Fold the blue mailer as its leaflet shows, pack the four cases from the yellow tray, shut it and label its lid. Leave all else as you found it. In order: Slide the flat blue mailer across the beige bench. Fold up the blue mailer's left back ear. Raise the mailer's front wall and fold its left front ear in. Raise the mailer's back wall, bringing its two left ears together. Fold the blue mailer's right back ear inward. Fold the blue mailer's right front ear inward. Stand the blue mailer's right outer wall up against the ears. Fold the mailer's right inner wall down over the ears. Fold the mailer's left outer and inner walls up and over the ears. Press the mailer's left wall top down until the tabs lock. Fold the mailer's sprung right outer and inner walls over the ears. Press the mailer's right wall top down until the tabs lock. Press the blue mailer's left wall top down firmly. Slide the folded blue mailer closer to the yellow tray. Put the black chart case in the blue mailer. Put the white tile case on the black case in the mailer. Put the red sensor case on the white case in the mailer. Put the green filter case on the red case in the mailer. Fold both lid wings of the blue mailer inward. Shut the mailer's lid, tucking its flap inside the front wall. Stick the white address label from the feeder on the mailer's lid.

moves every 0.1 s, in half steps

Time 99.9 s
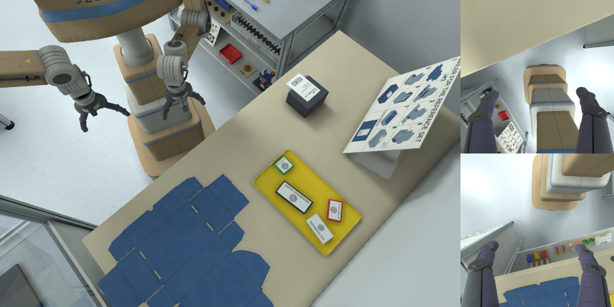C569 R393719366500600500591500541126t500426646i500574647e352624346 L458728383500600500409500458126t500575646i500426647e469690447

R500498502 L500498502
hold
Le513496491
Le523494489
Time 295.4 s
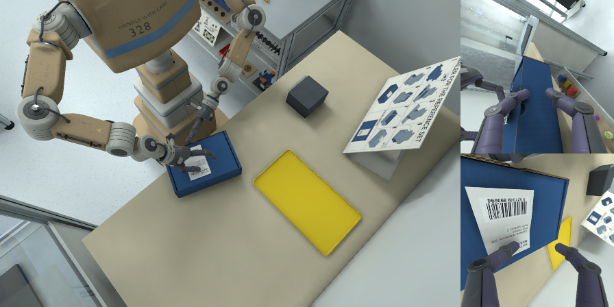C569 R478734334566575508570435530060t500461646i500538647e380661338 L460750363451530418482588543025t500522646i500480646e517706467

R476510552
R472510563
R473512561
R478512554t500490500
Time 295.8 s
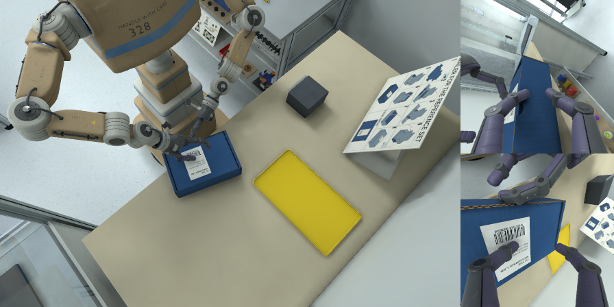C569 R473734346566575507570436530061t500460646i500538647e375661338 L460750363451530418482588543025t500522646i500480646e517706467

R480512548 Li500499501
R486512533
R492512517t500490501 Li500498501
Rt500490501
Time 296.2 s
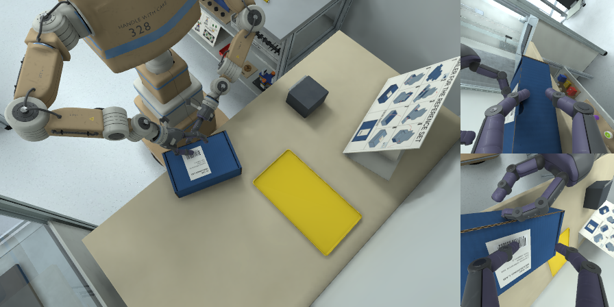C569 R471735350566575507570436530059t500462646i500538647e373662338 L460750363451530418482588543025t500522646i500480647e517706467

Li500498500
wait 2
R497490508 L497484508i500497501
R495468505 L498468516
R487442490t500493500 L509448527i500499500
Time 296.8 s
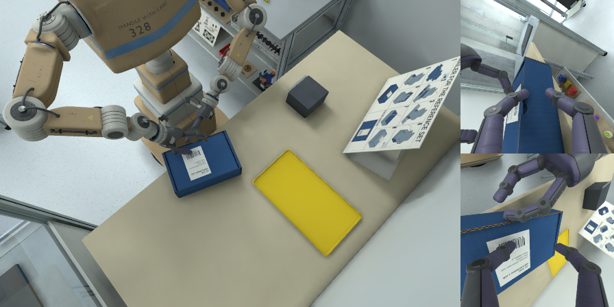C569 R470732350565576508571436530068t500453647i500538647e373661338 L460747364451530418482588543027t500522646i500478647e519705468

R477424477t500505500e469456504 L520430535i500501500
R471420470t500508500 L526422537
R473424471t500508500 L526424533e545454525
R484450482 L518450522
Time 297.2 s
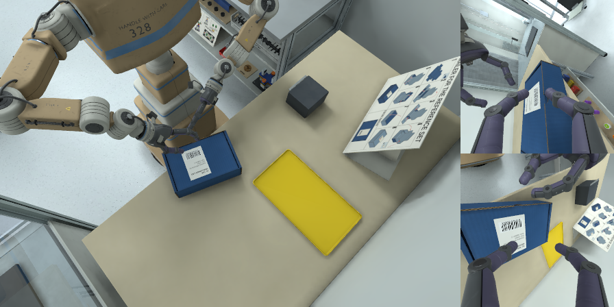C569 R465716344565575508571435529062t500460647i500538647e364652339 L465732371451530418482588543027t500522646i500478647e529698475

hold
hold
hold
R500496504
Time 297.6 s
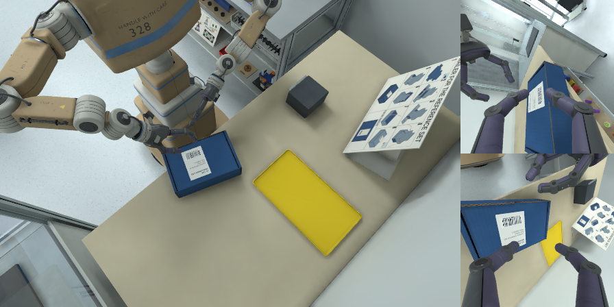C569 R464714343565575508571436529060t500461646i500538647e364651339 L466730372451530418482588543026t500522646i500479647e530696476

hold
R500496504
R501496506
hold
R500496504
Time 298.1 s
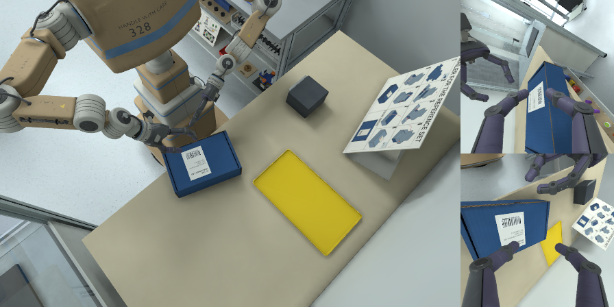C569 R464714343565575508571436529060t500461646i500538647e364651339 L466730372451530418482588543026t500522646i500479647e530696476

R500496504
hold
hold
hold
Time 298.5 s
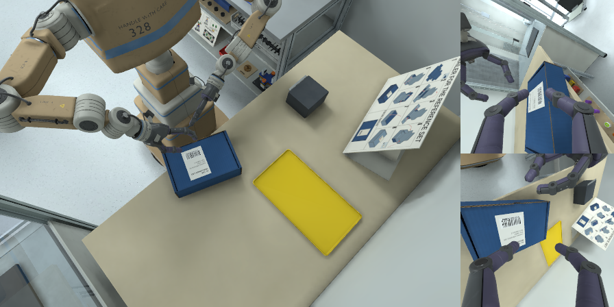C569 R464714344565575508571436529060t500461646i500538647e364651339 L466730372451530418482588543026t500522646i500479647e530696476

hold
hold
hold
hold
